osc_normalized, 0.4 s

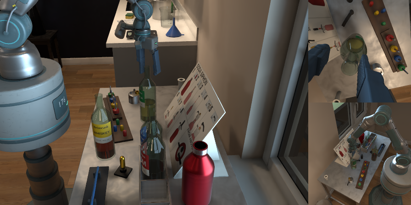R 495 102 246, -1 -1 -100, -89 45 0, 55. Base. Camera 582 -978 707, -4 87 -50, 100 3 -1

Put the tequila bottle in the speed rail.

[0.018, 0.010, -0.067, 0.000, 0.000, 0.000, -0.22, 0.000, 0.000, 0.000]
